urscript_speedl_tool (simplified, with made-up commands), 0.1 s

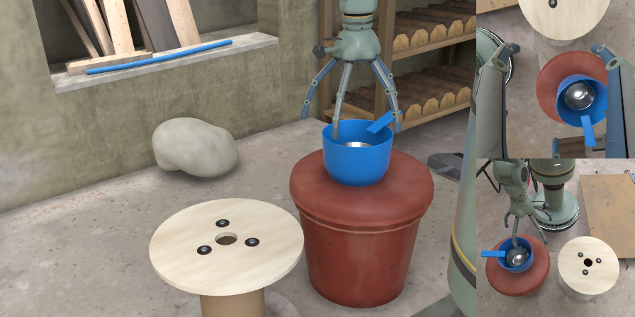R 224 431 1030, 0 100 0, 52 0 85, 182, tips 0 -108 187, 103 -33 187, 63 87 187, -63 87 187, -102 -33 187. Camera 969, -3 45 89, 100 7 0

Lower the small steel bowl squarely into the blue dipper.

halt
